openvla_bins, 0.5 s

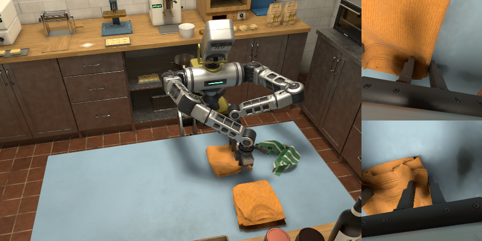R 290 223 1472, 1 72 69, 18 68 -71, 29. L 264 136 1585, 4 85 53, -18 -52 84, 30. Base. Camera 1932, -2 -79 -62

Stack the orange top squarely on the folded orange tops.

127 125 132 145 126 130 33 129 131 124 110 130 125 34 128 128 128
